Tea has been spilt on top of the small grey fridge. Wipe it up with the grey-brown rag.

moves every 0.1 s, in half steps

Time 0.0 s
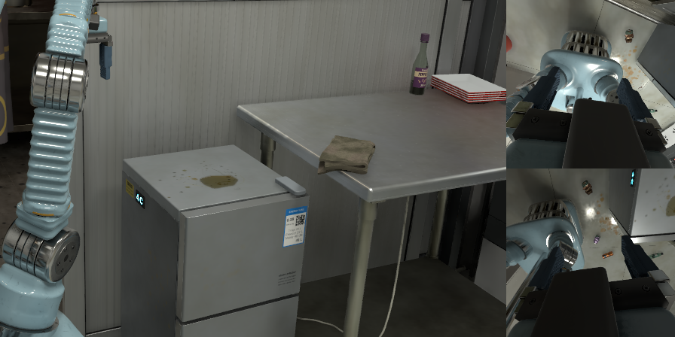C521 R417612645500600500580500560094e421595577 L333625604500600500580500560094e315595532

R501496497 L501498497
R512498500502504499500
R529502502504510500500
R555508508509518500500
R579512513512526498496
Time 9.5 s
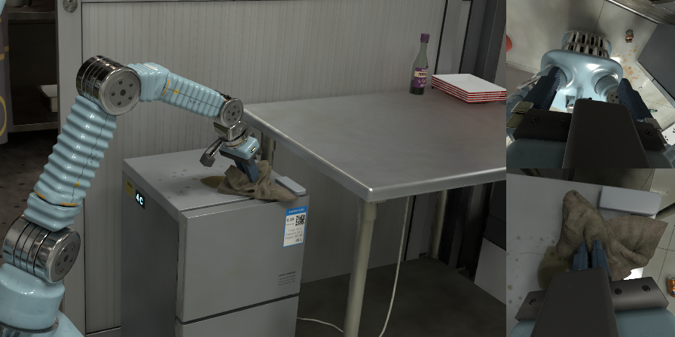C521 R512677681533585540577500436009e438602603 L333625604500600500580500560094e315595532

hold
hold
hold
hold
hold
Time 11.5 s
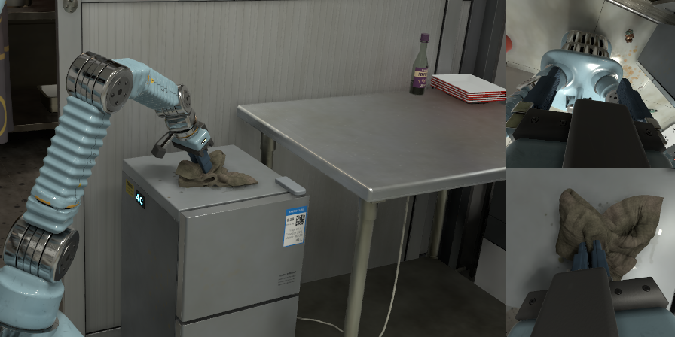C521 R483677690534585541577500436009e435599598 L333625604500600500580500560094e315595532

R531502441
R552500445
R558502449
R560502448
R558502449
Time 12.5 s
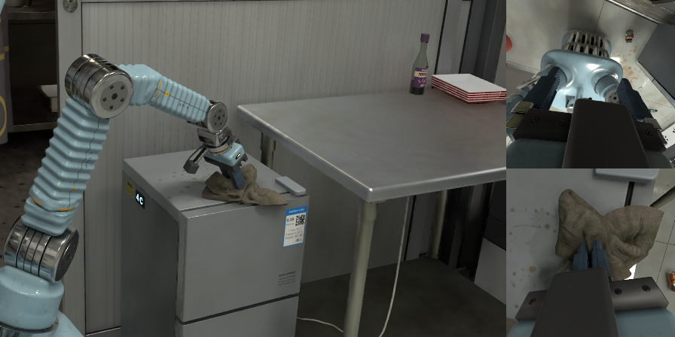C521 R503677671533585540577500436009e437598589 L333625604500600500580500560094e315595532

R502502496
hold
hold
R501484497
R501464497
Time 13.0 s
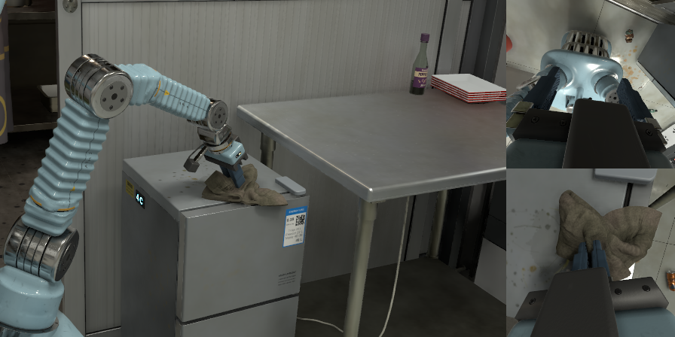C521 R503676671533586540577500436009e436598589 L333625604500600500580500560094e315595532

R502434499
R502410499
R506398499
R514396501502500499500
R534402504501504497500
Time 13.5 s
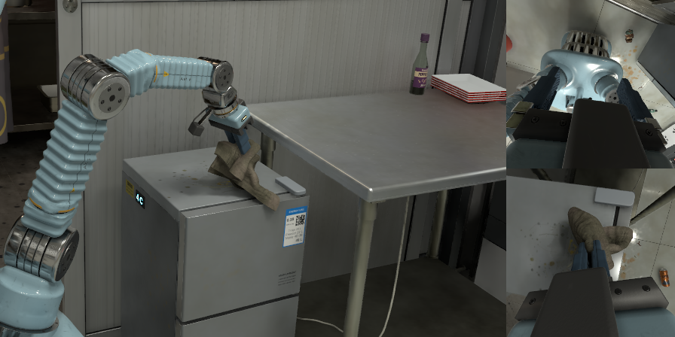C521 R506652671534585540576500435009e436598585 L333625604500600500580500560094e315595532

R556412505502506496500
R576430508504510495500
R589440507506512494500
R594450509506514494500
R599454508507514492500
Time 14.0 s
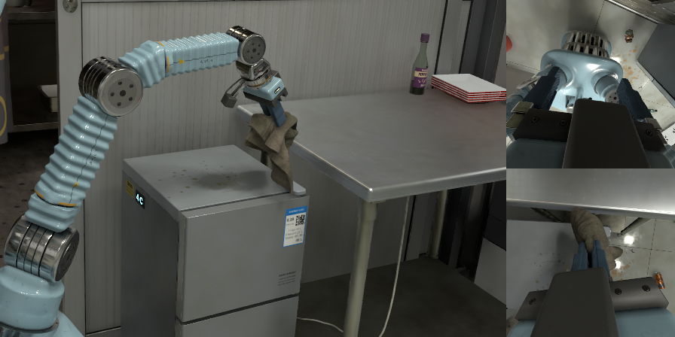C521 R527636674540583539569500428009e439602602 L333625604500600500580500560094e315595532

R603462508509514488500
R608470508512516484500
R611480506514518480500
R611490506516518479500
R610502504517518477500
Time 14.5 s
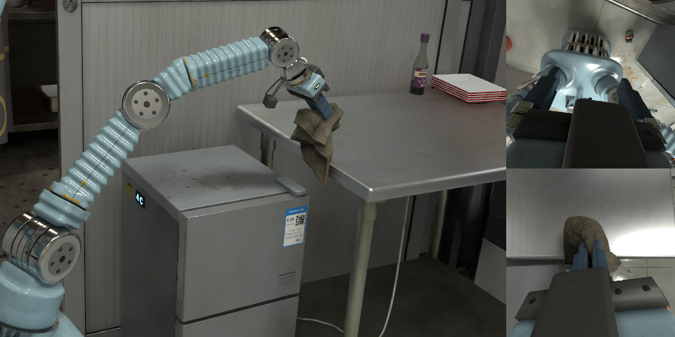C521 R555632676557572540559499419009e453616621 L333625604500600500580500560094e315595532

R609514505517516477500
R597532505513514483500
R582550502508514491500
R553558500503510498500
R523554501500504504500
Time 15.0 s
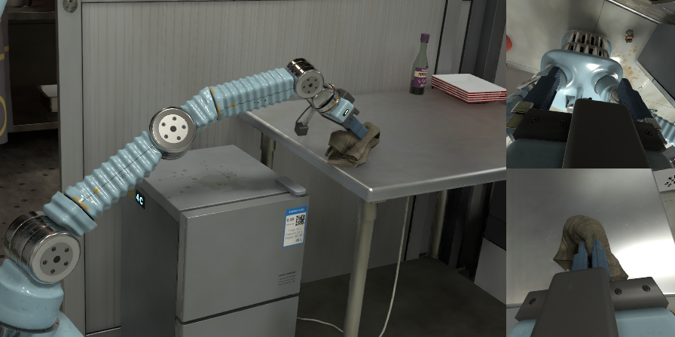C521 R575644678566564539551499414009e467631624 L334625604500600500580500560094e315595532

R507542501497502506500
R504532500497502506500
R502516496
hold
hold
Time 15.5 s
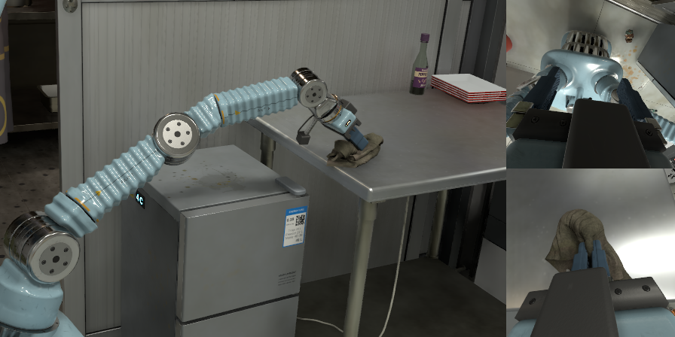C521 R576649678564566538551500414009e469634624 L333625604500600500580500560094e315595532

R499500498
hold
R499498498500502500533
hold
hold
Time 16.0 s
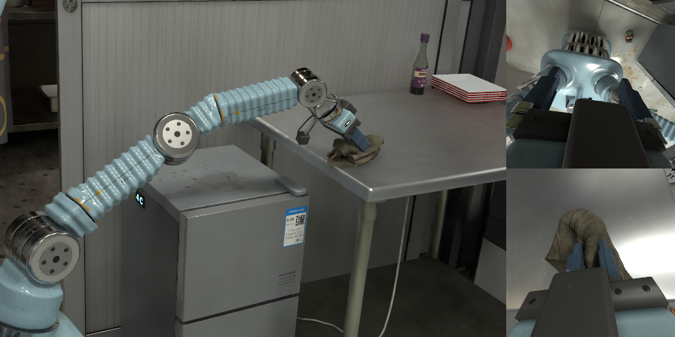C521 R576650678565566538551499414033e469634625 L333625604500600500580500560094e315595532

hold
hold
hold
hold
hold
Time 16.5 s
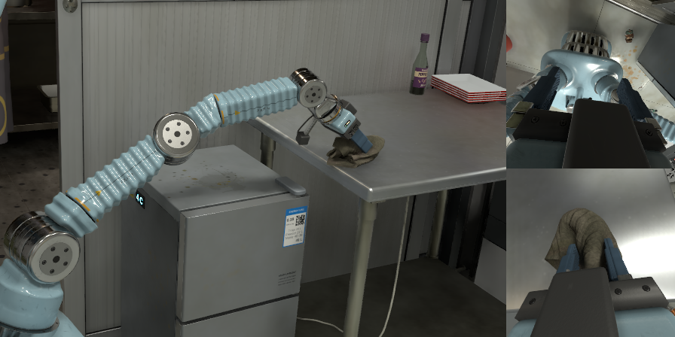C521 R576650678565566537550499414042e469635625 L333625604500600500580500560094e315595532

hold
hold
hold
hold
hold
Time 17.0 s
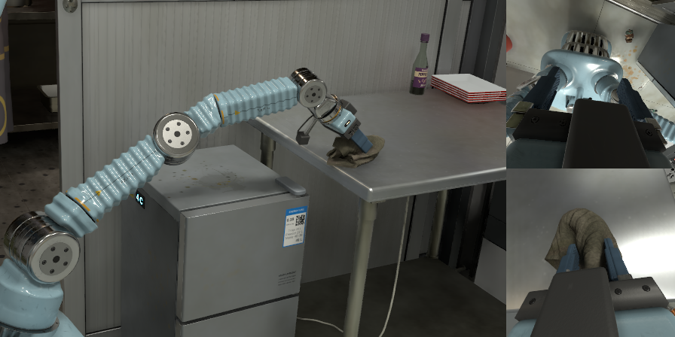C521 R576650678565566537550499414042e469634625 L333625604500600500580500560094e315595532

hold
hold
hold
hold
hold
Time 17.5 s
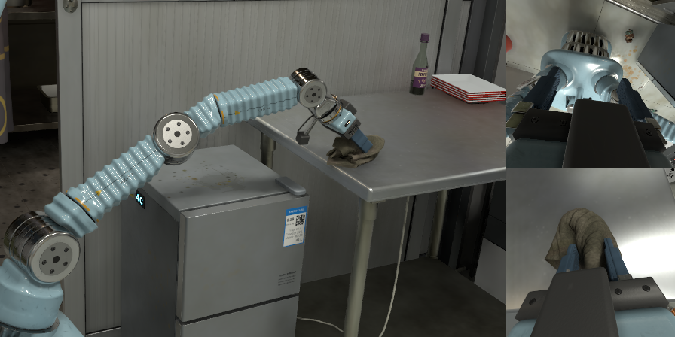C521 R576650678565566537550499414042e469634625 L333625604500600500580500560094e315595532

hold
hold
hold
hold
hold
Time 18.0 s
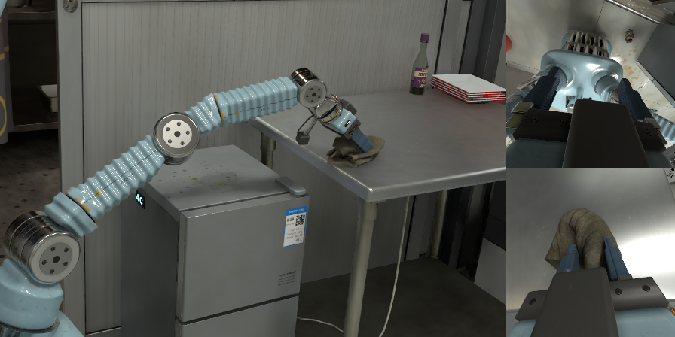C521 R576650678565566537550499414042e469634625 L333625604500600500580500560094e315595532

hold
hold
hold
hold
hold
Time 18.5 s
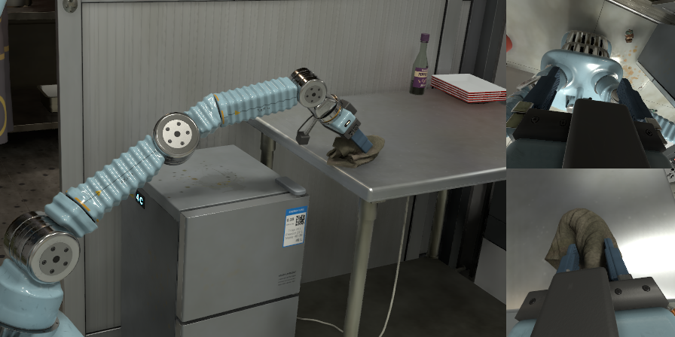C521 R576650678565566537550499414042e469634625 L333625604500600500580500560094e315595532

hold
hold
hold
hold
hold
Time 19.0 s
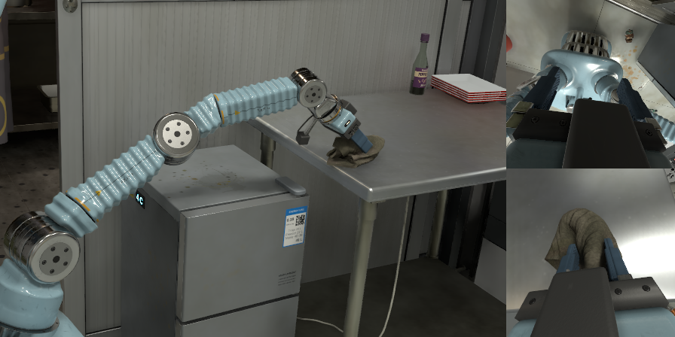C521 R576650678565566537550499414042e469634625 L333625604500600500580500560094e315595532

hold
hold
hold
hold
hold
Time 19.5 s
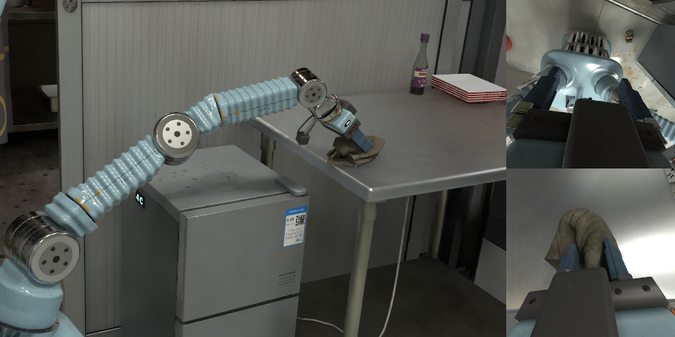C521 R576650678565566537550499414042e469634625 L333625604500600500580500560094e315595532

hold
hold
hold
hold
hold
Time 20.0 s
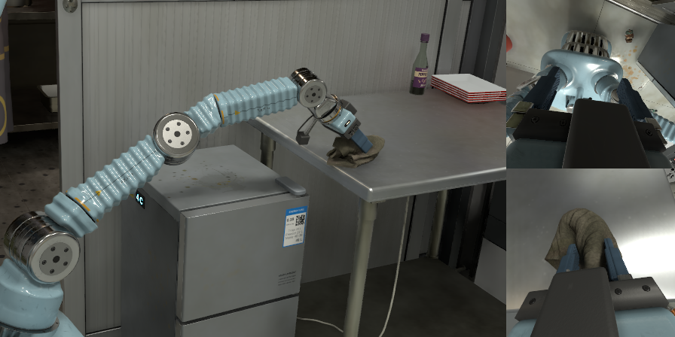C521 R576650678565566537550499414042e469634625 L333625604500600500580500560094e315595532

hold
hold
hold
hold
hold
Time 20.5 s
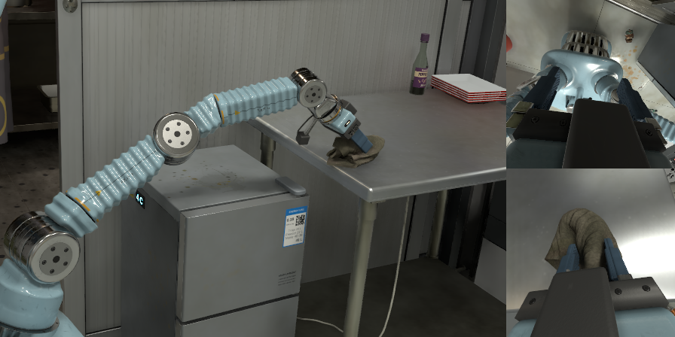C521 R576650678565566537550499414042e469634625 L333625604500600500580500560094e315595532

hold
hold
R498494497
R495480496
R489460493500500500513
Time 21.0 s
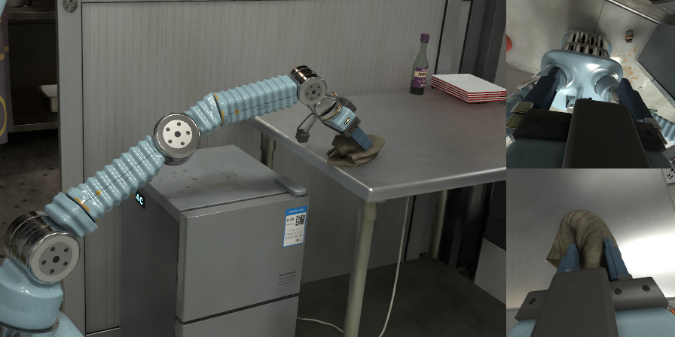C521 R576647678565566537550499414042e469634624 L333625604500600500580500560094e315595532

R474440483498500504500
R455426473495500507531
R434430461493500513500
R419440454491500517524
R405452455488500520500
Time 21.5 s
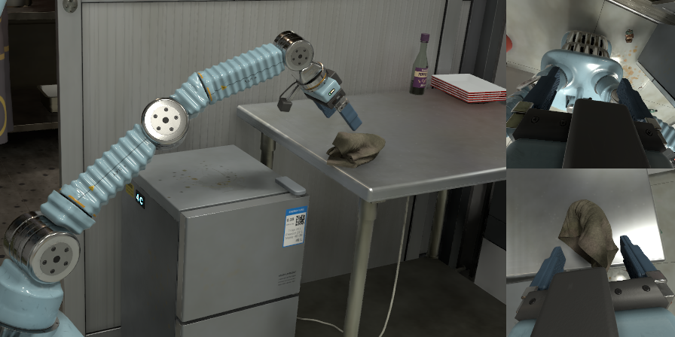C521 R560631670558574533550499414093e464625621 L333625604500600500580500560094e315595532

R397464464487498521500
R391480481487492521500
R383496497486486520500
R380506508486484520500
R382510514486484520500
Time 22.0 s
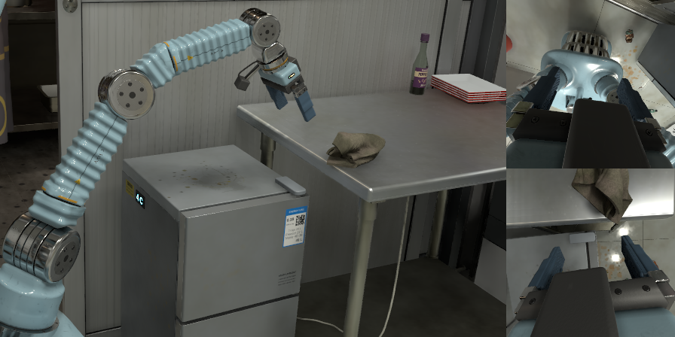C521 R531629668541587528559498419093e445609615 L333625604500600500580500560094e315595532

R386510514485484518500
R384510515485482518500
R382510514485482518500
R382510514484482521500
R386508514486482520500
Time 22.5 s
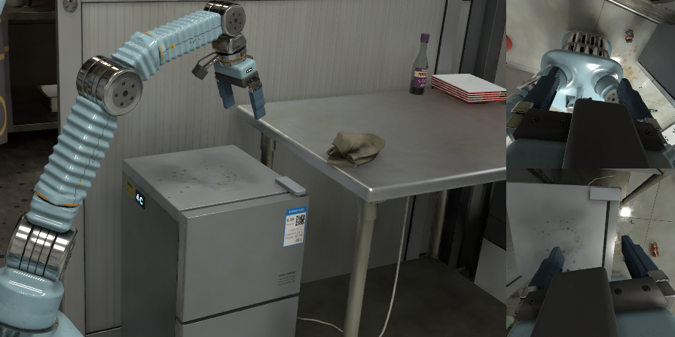C521 R502632672523595521571498429093e439602603 L333625604500600500580500560094e315595532

R395508513487484517500
R416506511489486513500
R439504507493490511500
R467500503
hold
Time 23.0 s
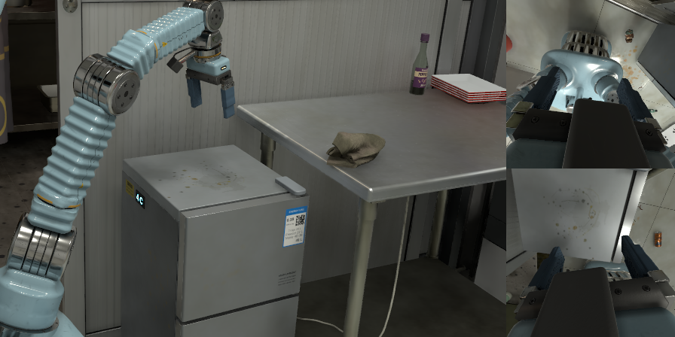C521 R486633675513598516576500435093e438601601 L333625604500600500580500560094e315595532

hold
hold
hold
hold
hold
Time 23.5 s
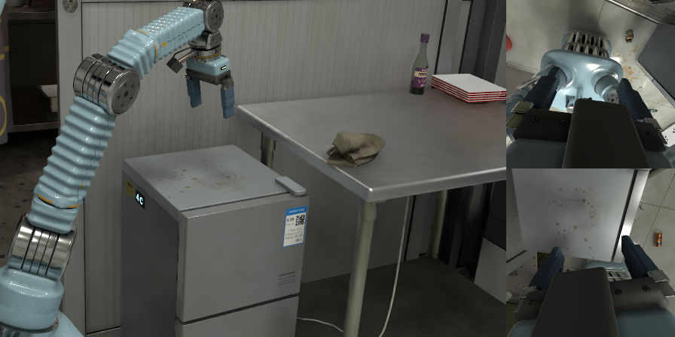C521 R486634675513598516576500436093e438601601 L333625604500600500580500560094e315595532

hold
hold
hold
hold
hold
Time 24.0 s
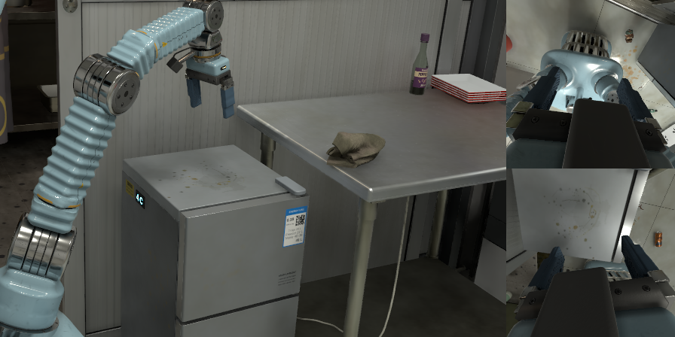C521 R486634675513598516576500436093e438601601 L333625604500600500580500560094e315595532

hold
hold
hold
hold
hold
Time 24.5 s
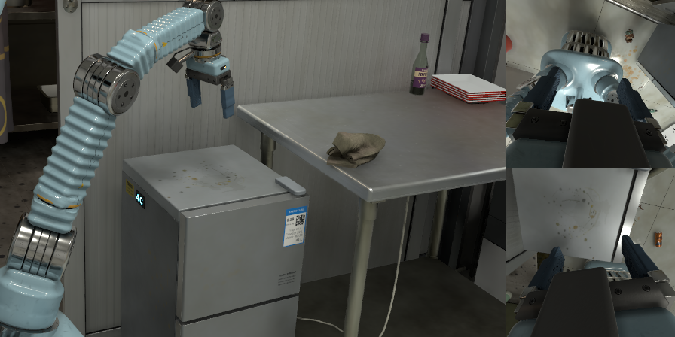C521 R486634675513598516576500436093e438601601 L333625604500600500580500560094e315595532

done
